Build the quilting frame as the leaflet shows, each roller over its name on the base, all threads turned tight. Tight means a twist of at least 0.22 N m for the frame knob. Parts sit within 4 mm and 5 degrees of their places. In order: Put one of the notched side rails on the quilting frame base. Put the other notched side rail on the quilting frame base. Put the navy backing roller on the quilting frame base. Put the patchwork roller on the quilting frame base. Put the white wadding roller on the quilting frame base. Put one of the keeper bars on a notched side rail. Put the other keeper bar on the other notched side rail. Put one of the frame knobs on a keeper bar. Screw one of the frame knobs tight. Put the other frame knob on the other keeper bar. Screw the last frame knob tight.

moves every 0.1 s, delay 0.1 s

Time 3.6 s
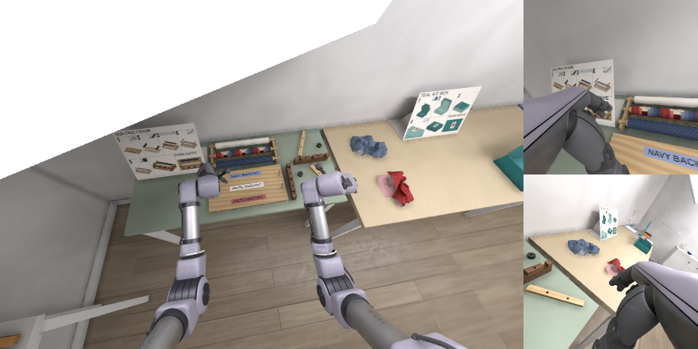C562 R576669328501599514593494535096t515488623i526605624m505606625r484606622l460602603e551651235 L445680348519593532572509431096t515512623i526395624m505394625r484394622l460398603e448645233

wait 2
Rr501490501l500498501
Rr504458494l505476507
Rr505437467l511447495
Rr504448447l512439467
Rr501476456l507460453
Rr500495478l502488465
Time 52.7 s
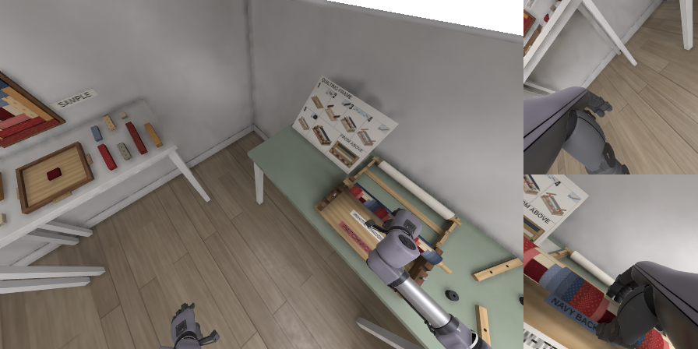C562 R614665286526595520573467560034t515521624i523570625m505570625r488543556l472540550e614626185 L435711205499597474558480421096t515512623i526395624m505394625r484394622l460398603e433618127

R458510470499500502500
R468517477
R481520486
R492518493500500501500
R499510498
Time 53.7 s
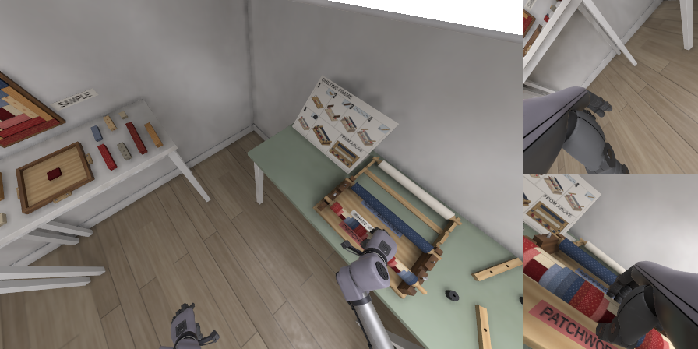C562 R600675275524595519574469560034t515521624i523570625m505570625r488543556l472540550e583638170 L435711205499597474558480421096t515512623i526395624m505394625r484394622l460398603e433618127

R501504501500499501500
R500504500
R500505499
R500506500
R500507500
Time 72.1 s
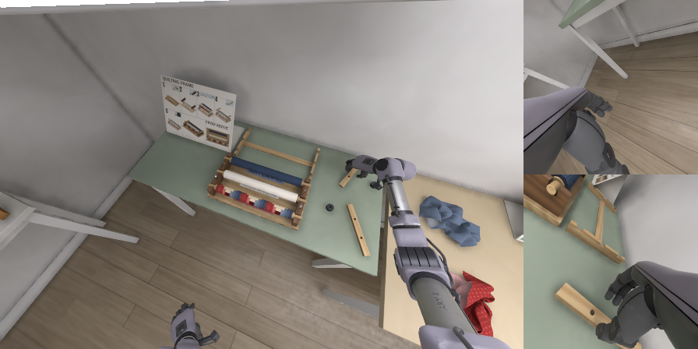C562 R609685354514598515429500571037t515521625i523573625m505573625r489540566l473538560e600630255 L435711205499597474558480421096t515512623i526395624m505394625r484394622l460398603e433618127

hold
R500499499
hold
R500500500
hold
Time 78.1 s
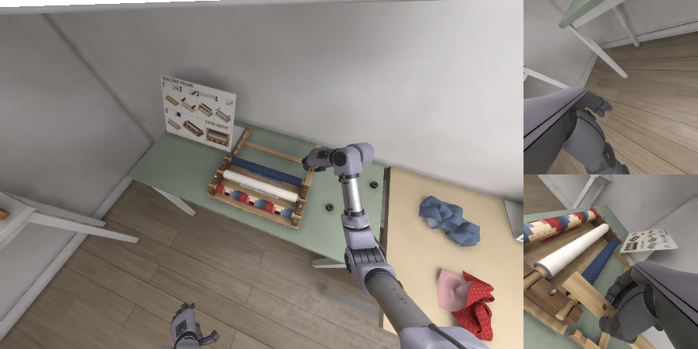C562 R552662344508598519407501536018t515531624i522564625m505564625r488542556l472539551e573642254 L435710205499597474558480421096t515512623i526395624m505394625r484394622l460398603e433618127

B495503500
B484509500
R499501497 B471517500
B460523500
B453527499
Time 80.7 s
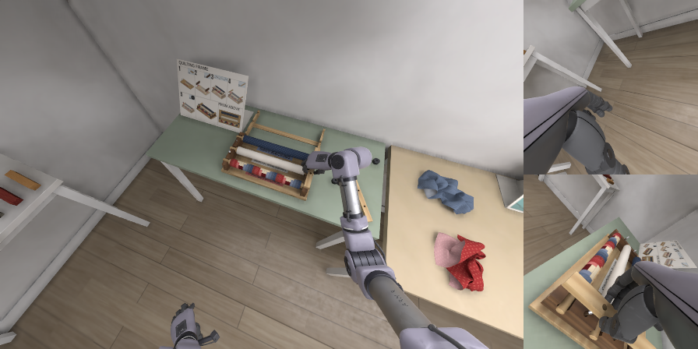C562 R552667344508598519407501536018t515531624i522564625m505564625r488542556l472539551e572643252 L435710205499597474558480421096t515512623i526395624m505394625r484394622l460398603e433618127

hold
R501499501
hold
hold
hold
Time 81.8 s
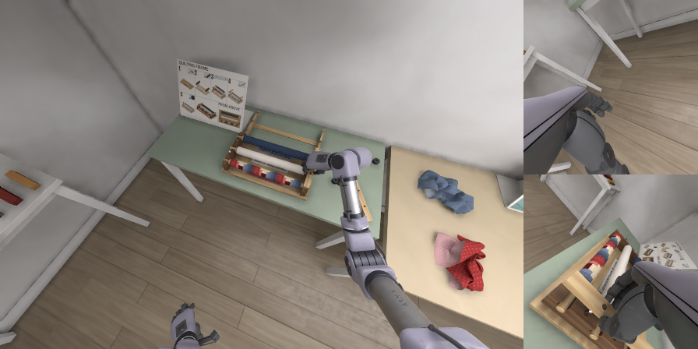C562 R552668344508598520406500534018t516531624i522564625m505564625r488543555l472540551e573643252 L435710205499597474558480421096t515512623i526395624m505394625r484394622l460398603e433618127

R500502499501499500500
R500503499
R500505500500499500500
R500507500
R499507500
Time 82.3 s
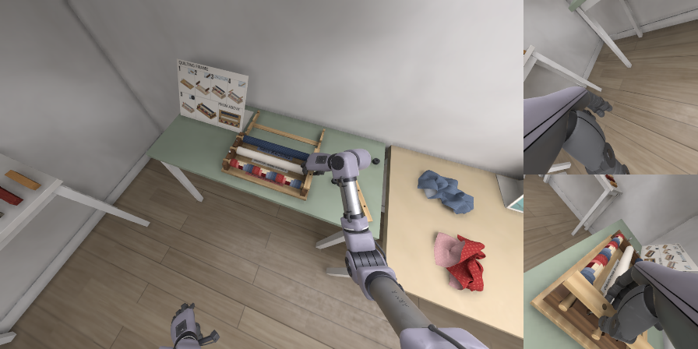C562 R552670344507598521405500532018t516531624i522564625m505564625r488543555l472540551e573643252 L435710205499597474558480421096t515512623i526395624m505394625r484394622l460398603e433618127

R500508500
R500508500
R500507500
R501507499
R501507499t502523492
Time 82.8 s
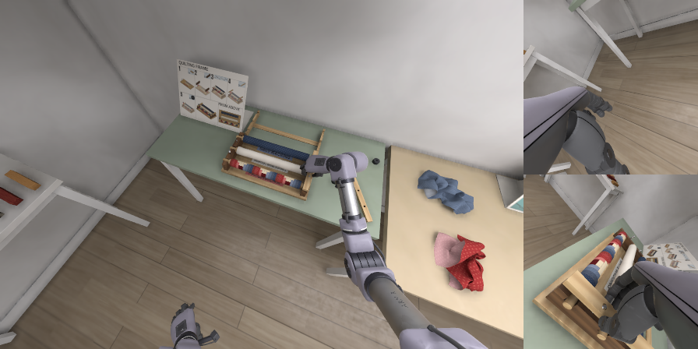C562 R552674344507598521405500532018t516531624i522564625m505564625r488543555l472540551e572644251 L435710205499597474558480421096t515512623i526395624m505394625r484394622l460398603e433618127

R501506500
R500506500
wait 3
Rt501512497i500493498m500494498
Rt500501500i500500501m500499500
Rt500499500i500501500m500501500
R501501500
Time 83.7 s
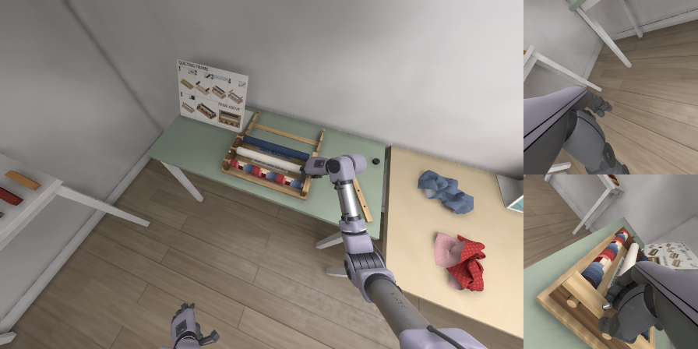C562 R552676344507598521405500532021t515529624i522565626m505565625r488543555l472540551e572644250 L435711205499597474558480421096t515512623i526395624m505394625r484394622l460398603e433618127

Rt500500499i500501499m500501499
Rt500499500m500501500
Rt500495500i500505500m500505500r500500501
Rt500493500i501507500m500507500r500498505l500499504
Rt500494500m500506500r500499505
Ri500502500m500502500r500499505l500499504
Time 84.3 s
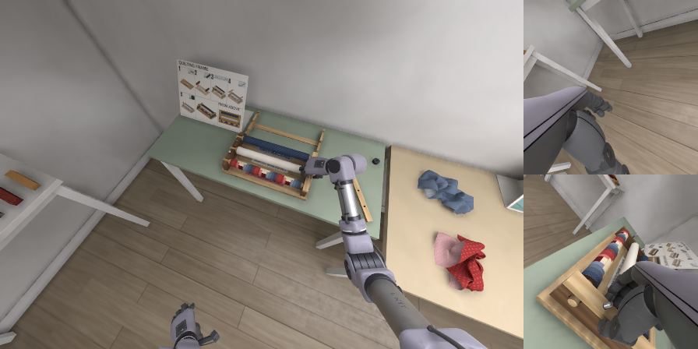C562 R553677344507598521405500532030t515525624i523570625m505570625r488542557l472540552e572644250 L435710205499597474558480421096t515512623i526395624m505394625r484394622l460398603e433618127

R500495500i500499500r500499505l500499504
R500486500r500499505l500499504
R504475498500499500500r500499504
R512465495500497500500l500499502
R527474489500495500500
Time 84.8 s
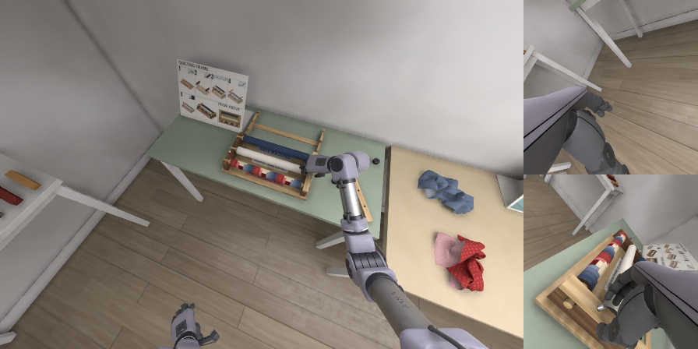C562 R554669343507598521405500531035t515522624i523572625m505572625r489540565l473538559e577642251 L435710205499597474558480421096t515512623i526395624m505394625r484394622l460398603e433618127

R544497482499492500500
R554515476498490501500
R556521475499490501500
R557522475499490501500
R556522476499489500500
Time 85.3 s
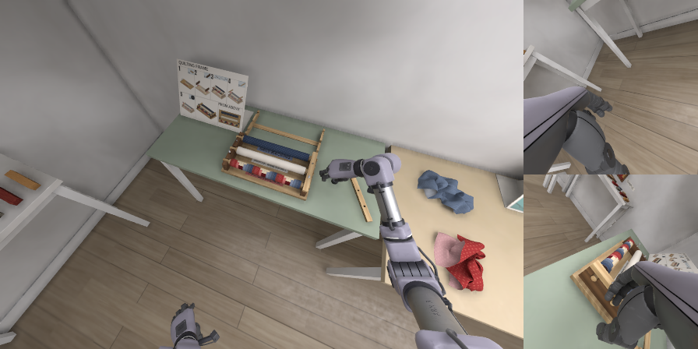C562 R578671332504598521401500515035t515522624i523572625m505572625r489540566l473537559e607632241 L435710205499597474558480421096t515512623i526395624m505394625r484394622l460398603e432618127

R555522476499489500500
R554522476499490500500
R552520477499491500500
R546518480500492500500
R536515484500493500500
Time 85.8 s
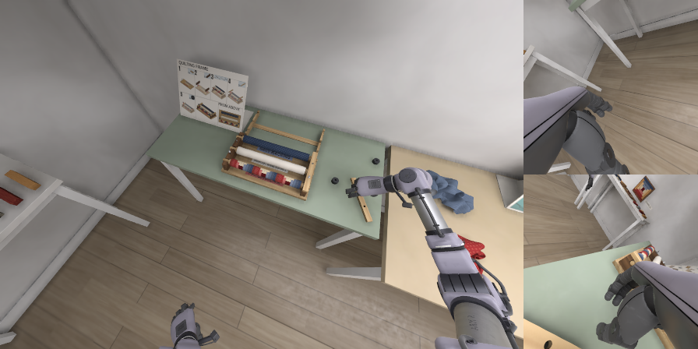C562 R607682320499598520400500497035t515522624i523572625m505572625r489540566l473537559e622621236 L435710205499597474558480421096t515512623i526395624m505394625r484394622l460398603e432618127

R525511489499495500500
R514506494499497500500
R505502498
hold
R500500500
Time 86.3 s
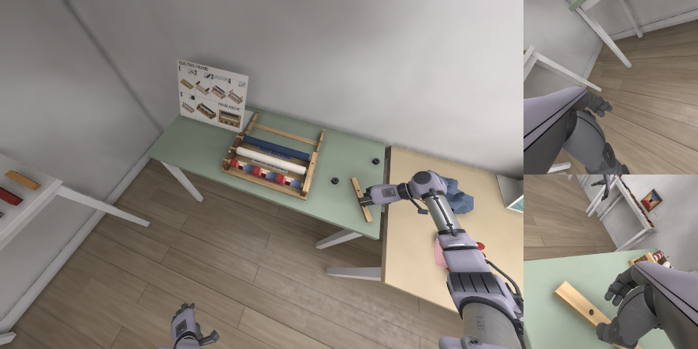C562 R617686315498598519400500490035t515522624i523572625m505572625r489540566l473537559e622619237 L435710205499597474558480421096t515512623i526395624m505394625r484394622l460398603e433618127

hold
R500503500t500499500i500501500
R499508500
R499513500
R500516500
R500515500
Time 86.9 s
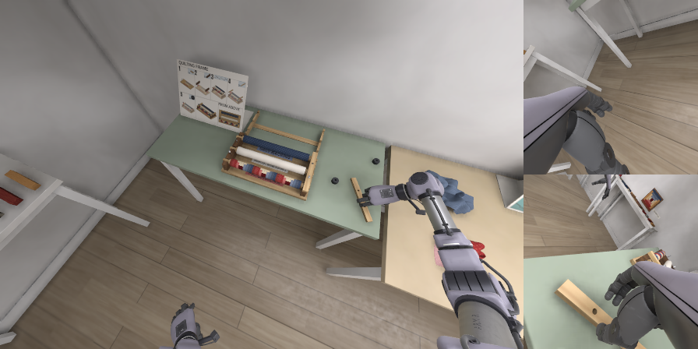C562 R617690315498598519400500490037t515521624i523573625m505572625r489540566l473537559e619622238 L435710205499597474558480421096t515512623i526395624m505394625r484394622l460398603e433618127

R500513500
R500508500
hold
hold
hold
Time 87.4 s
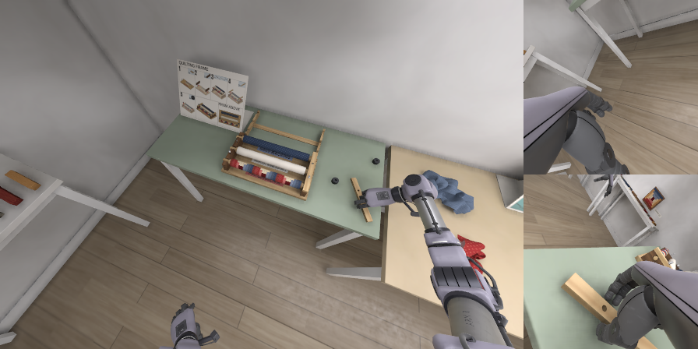C562 R616694315498598519400500490037t515521624i523573625m505572625r489540566l473537559e617624239 L435710205499597474558480421096t515512623i526395624m505394625r484394622l460398603e433618127

Rt500503500i500497500m500498500
Rt500504500i500496500m500496500
Ri500496500
Rt500503500i500496500m500496500
Rt500503500i500496500m500496500
Ri500496500m500496500
Rt500503500i500496500m500496500
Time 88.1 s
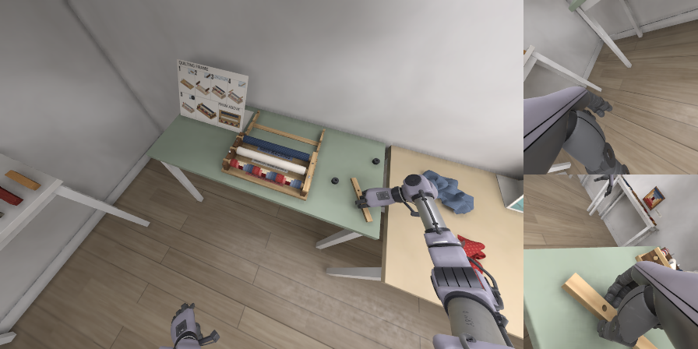C562 R616694315498598519400500490026t515526624i522567625m505567625r489540566l473537559e617624239 L435710205499597474558480421096t515512623i526395624m505394625r484394622l460398603e433618127

Rt500503500i500496500m500496500
Rt500503500i500496500m500496500
Ri500498500m500499500
Rt501513497i500495498m500495498r500500498l500500498
Rt502523492i499490496m500491495r500500497
R500496500t503525491i499489496m500489495l500500497
R499487501500501500500t503525491i499487496m500488495r500500497
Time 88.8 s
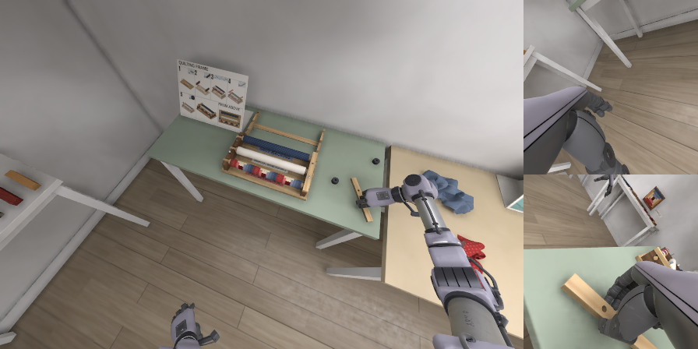C562 R616694315498598519400500490019t515529624i522563625m505563625r489540564l473537558e618624239 L435710205499597474558480421096t515512623i526395624m505394625r484394622l460398603e433618127

R493479507500503499500t503523492r500500497l500500498
R483476517500507500500l500500498
R472477528500511500500r500500497l500500498
R463479535500514500500
R458481540501516501500t503524492r500501497l500501498
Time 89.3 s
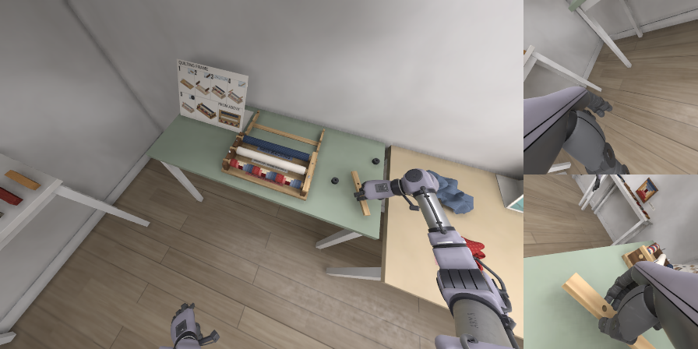C562 R610685322501598519400501500018t515529624i522563625m505563625r489540560l473537555e618623239 L435711205499597474558480421096t515512623i526395624m505394625r484394622l460398603e433618127

R457483542501516501500
R457484542501516500500
R457484542501516500500r500501499l500501498
R458485541500516500500
R457485542500517499500
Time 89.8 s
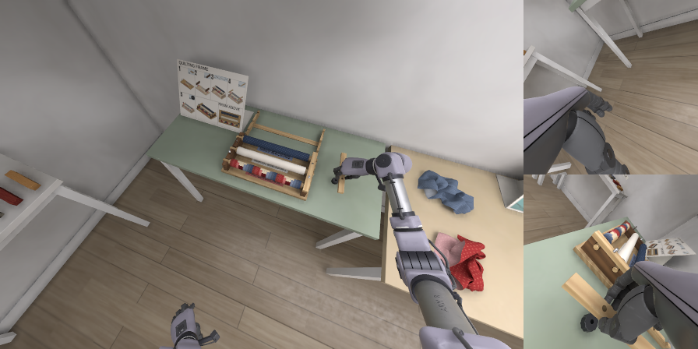C562 R585674346506598518405499533018t515529624i522563625m505563625r488542557l473539552e595633255 L435710205498597474558480421096t515512623i526395624m505394625r484394622l460398603e433618127

R459486539501516499500
R463488535501514500500r500501499l500501499
R471490528501511500500
R478492521501508499500
R487496513500505499500
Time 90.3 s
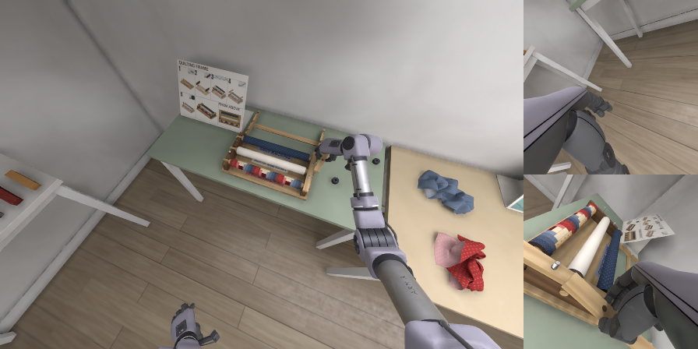C562 R567668364510598517416499554018t515529624i522563625m505563625r488543556l472540551e577633266 L435710205498597474559480421096t515512623i526395624m505394625r484394622l460398603e433618127

R494499505
hold
hold
hold
hold
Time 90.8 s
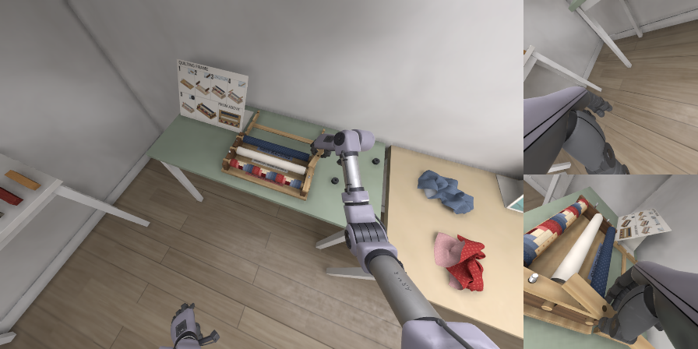C562 R564667367511598516418500558018t515529624i522563625m505563625r488543556l472540550e572632269 L435710205499597474558480421096t515512623i526395624m505394625r484394622l460398603e433618127

B501500501
B503506504
B506518512
B510531521
B514542528
B517551534
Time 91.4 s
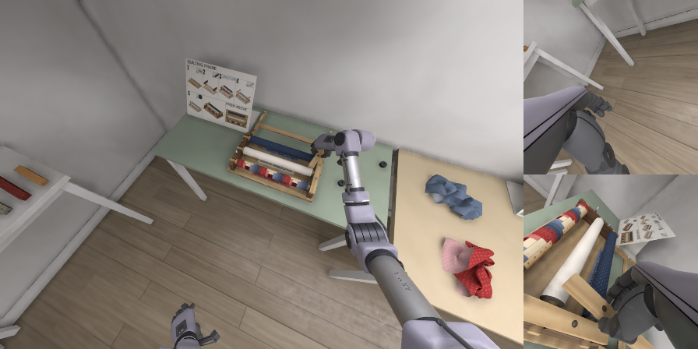C562 R564667367511598516418500558018t515529624i522563625m505563625r488543556l472540550e568632270 L435711205499597474559480421096t515512623i526395624m505394625r484394622l460398603e431618127

B518557538
B518559539
B518560539
B517554536
B515547532
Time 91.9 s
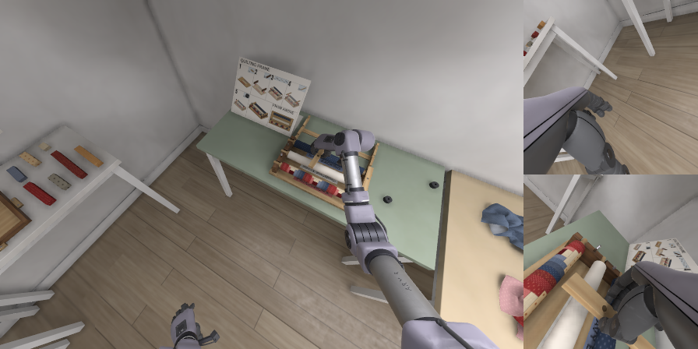C562 R563667367511598516418500558018t515529624i522563625m505563625r488543556l472540550e568632270 L435710205498597474558480421096t515512623i526395624m505394625r484394622l460398603e431618127

B513539526
B509528519
R502500500 B505515510
hold
hold
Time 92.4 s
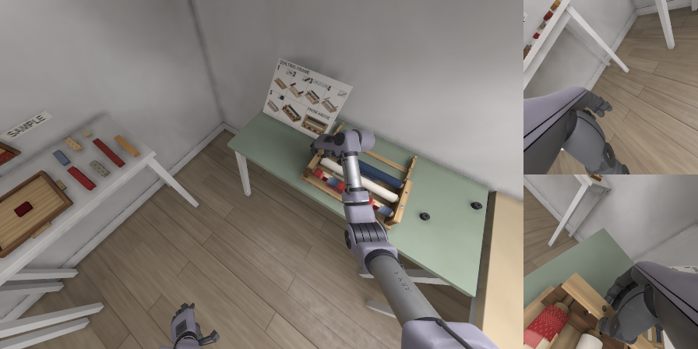C562 R564667367511598516418500558018t515529624i522563625m505563625r488543556l472540550e572632269 L435710205499597474558480421096t515512623i526395624m505394625r484394622l460398603e433618127

hold
hold
hold
hold
hold
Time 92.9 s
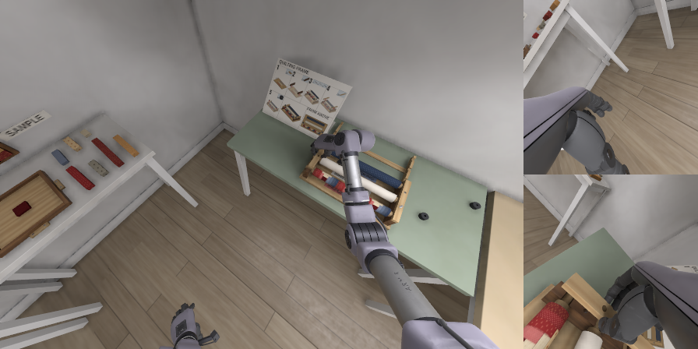C562 R564667367511598516418500558018t515529624i522563625m505563625r488543556l472540550e572632269 L435710205499597474558480421096t515512623i526395624m505394625r484394622l460398603e433618127

R498501500
R497502499501500500500
R497503499
R497504499501499500500
R497505500
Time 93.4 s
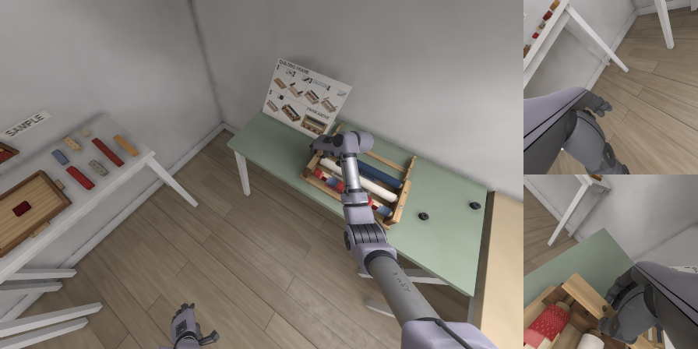C562 R563668367511598517418499557018t515529624i522563625m505563625r488543556l472540550e571633268 L435710205499597474558480421096t515512623i526395624m505394625r484394622l460398603e433618127

R498506500501500500500
R500507500
R500508500
R500508500
R500508500
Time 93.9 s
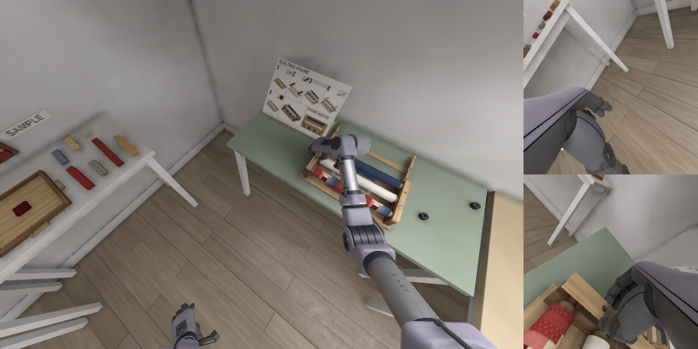C562 R562672367511598518418499557018t515529624i522563625m505563625r488543556l472540550e571633267 L435710205499597474558480421096t515512623i526395624m505394625r484394622l460398603e433618127

R499508500
R499507500
R499506501
R499506501
hold
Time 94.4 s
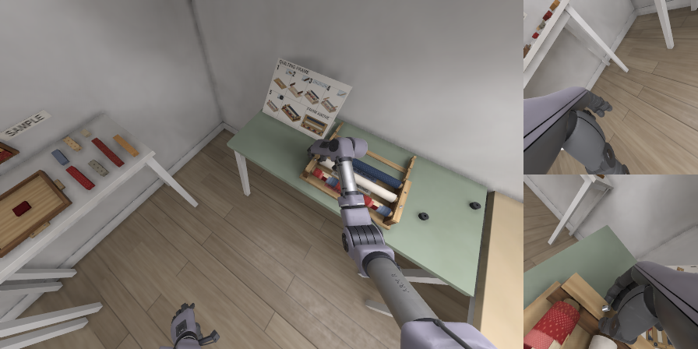C562 R562676367511598518418499557018t515529624i522563625m505563625r488543556l472540550e570634267 L435711205499597474558480421096t515512623i526395624m505394625r484394622l460398603e433618127

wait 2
Rt501513497i500494499m500494498
Rt500501500i500500501m500499500
Rt500499500i500501500m500501500
R500501500
Rt500500499i500501499m500501499
Ri500502500m500502500
Rt500496500i501505500m500505500
Rt501494500i501507500m500507500r500498505l500499504
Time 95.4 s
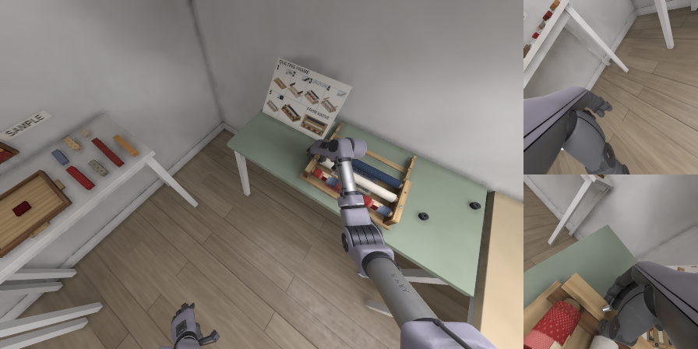C562 R562676367511598518418499557023t515526624i522564625m505564625r488543556l472540550e570634267 L435710205499597474558480421096t515512623i526395624m505394625r484394622l460398603e433618127

Rm500506500r500497506l501497505
Rt500498500r500498508l501498506
Rr500499506l500499505
Ri500501500l500500504
R500495500r500500502
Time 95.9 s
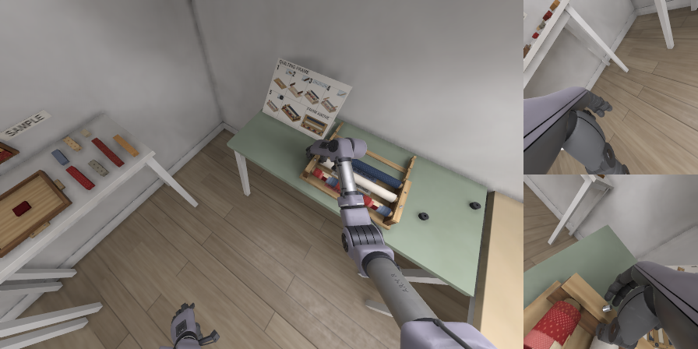C562 R562676367511598518418499557035t515521624i523571625m505571625r489540564l473538557e570634267 L435710205499597474558480421096t515512623i526395624m505394625r484394622l460398603e433618127

R500486500
R506478497500504501500
R516471492500510502500
R527474486500516502500
R535482481500521502500
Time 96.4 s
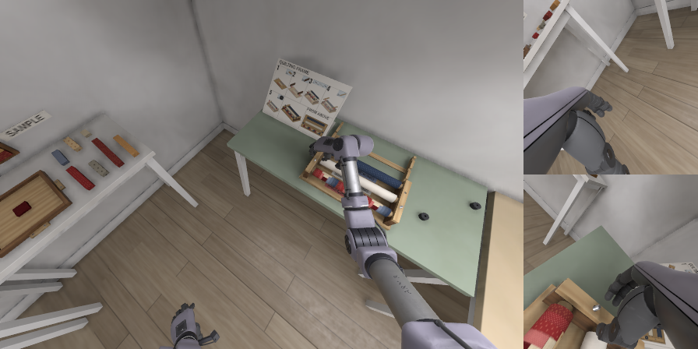C562 R567666365511598517424497565035t515521624i523572625m505571625r489540566l473538559e576635263 L435710205499597474558480421096t515512623i526395624m505394625r484394622l460398603e433618127

R540490478501525503500
R542495478501527503500
R542499478500527503500
R542502478500526503500
R542503478501526502500
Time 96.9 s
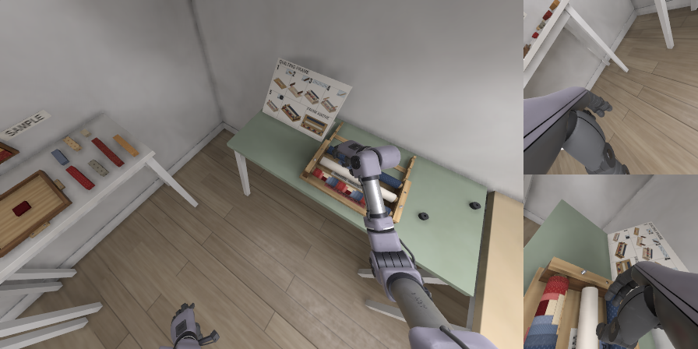C562 R589662353513598512463494593035t515521624i523572625m505571625r489540566l473538559e594638246 L435710205499597474558480421096t515512623i526395624m505394625r484394622l460398603e432618127

R541503478501526502500
R541504478501526503500
R543504478501527503500
R543503478501527503500
R542503478500527503500
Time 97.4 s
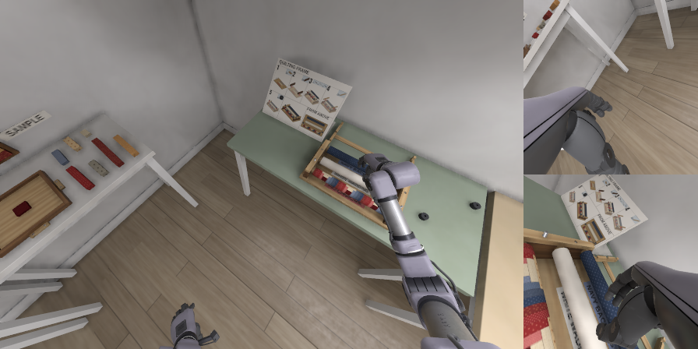C562 R609663342513599508507491599035t515521624i523572625m505571625r489540566l473538559e607635234 L435710205499597474558480421096t515512623i526395624m505394625r484394622l460398603e432618127

R542504478500527502500
R542504478500526502500
R542504478501526503500
R543503477501527503500
R543503477500527502500
